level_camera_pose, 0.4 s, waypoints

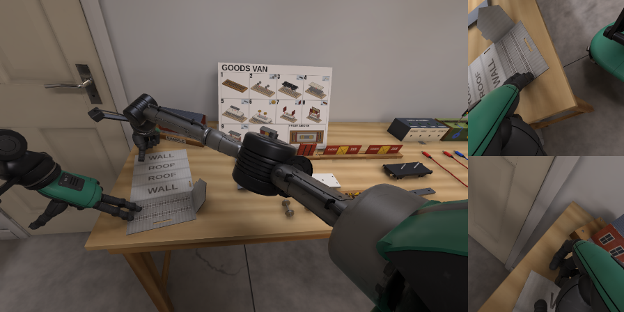R -277 424 506, -11 98 -14, -29 10 95, 29, tips 16 16 107, 16 77 107, 6 44 74, -10 40 66, -21 39 59. L -319 419 248, -30 95 -9, -90 -31 -32, 96, tips 17 30 115, 26 -144 96, 4 -161 91, -8 -30 78, -19 -32 73. Base. Camera 435, 4 63 78, 100 -7 0
R431606377489598486471510595029t500500500i500500500m500500500r500500500l500500500 L420605312470595491410469468096t500500500i500500500m500500500r500500500l500500500 B500500500

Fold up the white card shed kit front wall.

R430608377489598486471511595029t500499499l501500500 L419608311464592487413462469096i501505506m501509513r499500501l502500500
